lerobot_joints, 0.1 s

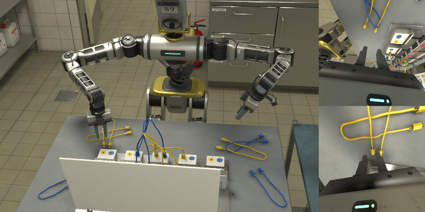R joints 70 70 -82 113 -103 77 -162, 407 -304 59, 10 5 -99, -43 90 0, 25. L joints 94 79 -87 102 -60 90 104, 379 319 204, -9 -47 -88, 98 -18 0, 28. Torso joints 414. Base. Camera 1820 221 1240, -81 -14 -57, -15 99 -4
{"right_j1.pos": 69.6, "right_j2.pos": 69.7, "right_j3.pos": -81.8, "right_j4.pos": 112.6, "right_j5.pos": -102.6, "right_j6.pos": 76.5, "right_j7.pos": -162.0, "right_grip.pos": 23, "left_j1.pos": 94.4, "left_j2.pos": 79.0, "left_j3.pos": -87.5, "left_j4.pos": 102.1, "left_j5.pos": -60.2, "left_j6.pos": 89.7, "left_j7.pos": 104.1, "left_grip.pos": 25, "t1.pos": 413.8, "forward.pos": 0.0, "left.pos": 0.0, "turn_left.pos": 0.0}

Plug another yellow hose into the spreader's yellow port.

{"right_j1.pos": 69.2, "right_j2.pos": 69.9, "right_j3.pos": -81.9, "right_j4.pos": 112.8, "right_j5.pos": -103.1, "right_j6.pos": 75.7, "right_j7.pos": -161.1, "right_grip.pos": 23, "left_j1.pos": 94.4, "left_j2.pos": 79.0, "left_j3.pos": -87.5, "left_j4.pos": 102.1, "left_j5.pos": -60.2, "left_j6.pos": 89.8, "left_j7.pos": 104.2, "left_grip.pos": 25, "t1.pos": 413.7, "forward.pos": 0.1, "left.pos": 0.0, "turn_left.pos": 0.0}
